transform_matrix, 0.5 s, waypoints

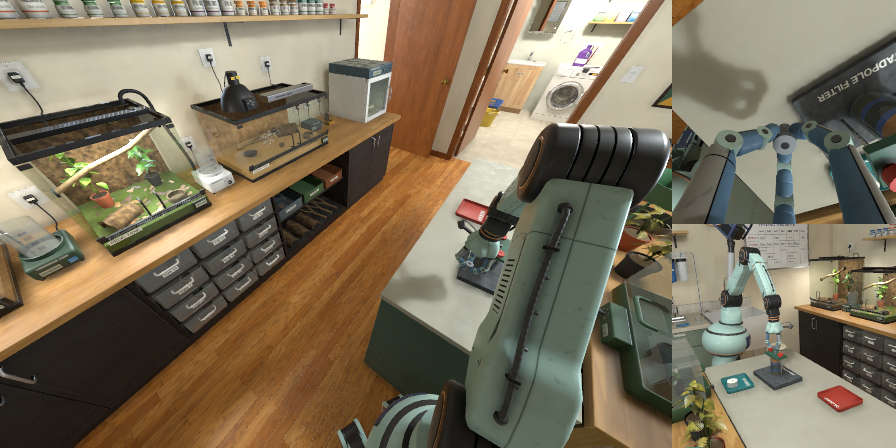R 281 -420 111, 0 1 -100, -50 -87 -1, 13, tips 0 -13 146, 13 8 146, -12 8 146. Base. Camera 48 177 739, 66 -29 -69, -41 -91 0
matrix: 0.868 -0.497 0.004 0.281 -0.497 -0.867 0.012 -0.420 -0.002 -0.013 -1.000 0.111; gripper: 0.013; thumb: 0.000 -0.013 0.146; index: 0.013 0.008 0.146; middle: -0.012 0.008 0.146
base: 0.000 0.000 0.000

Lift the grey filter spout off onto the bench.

matrix: 0.752 -0.660 0.003 0.279 -0.660 -0.752 0.009 -0.376 -0.003 -0.009 -1.000 0.029; gripper: 0.000; thumb: 0.000 0.001 0.138; index: -0.008 -0.003 0.133; middle: 0.008 -0.003 0.133
